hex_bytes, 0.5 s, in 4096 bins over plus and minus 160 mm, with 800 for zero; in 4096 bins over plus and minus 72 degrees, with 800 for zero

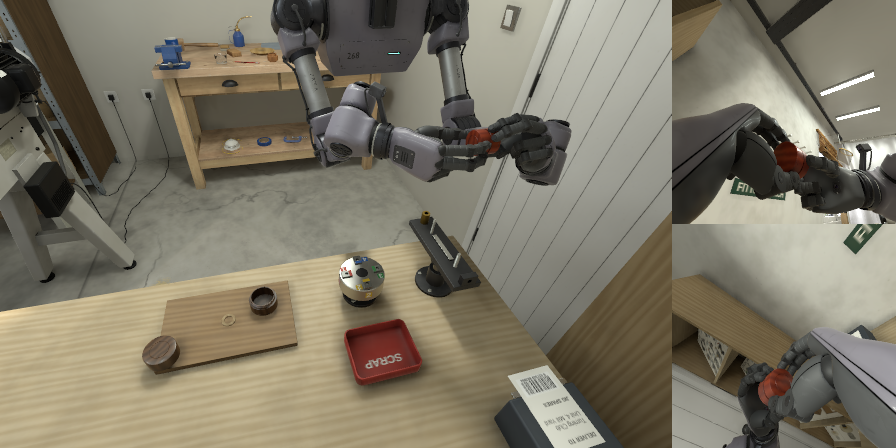R 239 251 515, 97 -2 24, 24 5 -97, 36, tips 14 21 124, 23 72 125, 5 72 125, -12 43 55, -28 41 50. L 270 253 523, -96 0 -28, -12 89 44, 36, tips 14 -21 124, 23 -72 126, 5 -71 125, -12 -42 56, -28 -40 51. Base. Camera 600, 1 65 76, 100 -2 0

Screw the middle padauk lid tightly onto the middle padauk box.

80E8017FD7EB7C3D16C898008008008008008008008008008008008008008008007F47FB7F18097EDD15C88800800800800800800800800800800800800800800800800800800
